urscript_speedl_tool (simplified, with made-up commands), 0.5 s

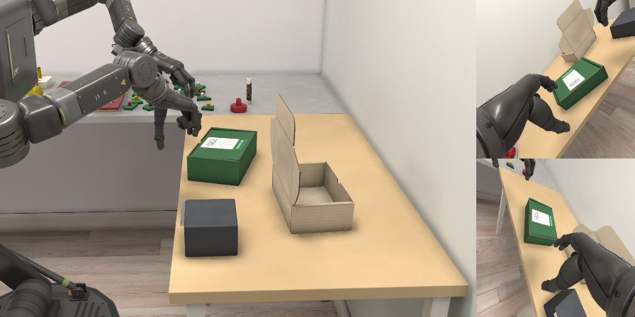R -141 478 1212, 5 100 5, 68 -7 73, 83, tips 15 -2 124, 24 96 125, 6 96 125, -10 40 66, -21 39 60. L -179 482 1541, 24 97 -10, -89 26 37, 83, tips 15 3 124, 24 -95 125, 6 -96 125, -10 -40 66, -22 -39 60. Base. Camera 1455, 0 40 92, 100 -1 0

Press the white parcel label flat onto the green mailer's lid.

halt
